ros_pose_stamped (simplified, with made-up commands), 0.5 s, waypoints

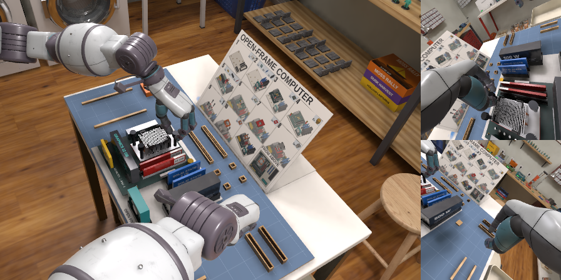R 750 -428 182, 0 0 -100, 95 32 0, 8, tips 21 38 153, 23 79 155, 8 55 93. L 778 -34 105, 0 0 -100, -72 69 0, 11, tips 22 -43 153, 34 -75 154, 9 -73 155. Camera 501 -738 926, 33 58 -75, 91 -41 8
right_pose: {position: {x: 0.7503, y: -0.4285, z: 0.1820}, orientation: {x: 0.585, y: 0.811, z: 0.003, w: 0.000}}
right_gripper: {position: 0.0084}
right_thumb: {thumb_x: 0.0214, thumb_y: 0.0379, thumb_z: 0.1529}
right_index: {index_x: 0.0234, index_y: 0.0787, index_z: 0.1551}
right_middle: {middle_x: 0.0083, middle_y: 0.0547, middle_z: 0.0934}
left_pose: {position: {x: 0.7781, y: -0.0342, z: 0.1047}, orientation: {x: -0.391, y: 0.920, z: 0.001, w: 0.003}}
left_gripper: {position: 0.0105}
left_thumb: {thumb_x: 0.0215, thumb_y: -0.0428, thumb_z: 0.1534}
left_index: {index_x: 0.0337, index_y: -0.0747, index_z: 0.1543}
left_middle: {middle_x: 0.0088, middle_y: -0.0728, middle_z: 0.1549}

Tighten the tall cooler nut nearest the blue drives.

right_thumb: {thumb_x: 0.0212, thumb_y: 0.0378, thumb_z: 0.1528}
right_index: {index_x: 0.0229, index_y: 0.0786, index_z: 0.1552}
right_middle: {middle_x: 0.0082, middle_y: 0.0547, middle_z: 0.0934}
left_pose: {position: {x: 0.7778, y: -0.0342, z: 0.1047}, orientation: {x: -0.373, y: 0.928, z: 0.001, w: 0.003}}
left_gripper: {position: 0.0000}
left_thumb: {thumb_x: 0.0236, thumb_y: -0.0645, thumb_z: 0.1460}
left_index: {index_x: 0.0318, index_y: -0.0658, index_z: 0.1515}
left_middle: {middle_x: 0.0083, middle_y: -0.0625, middle_z: 0.1496}
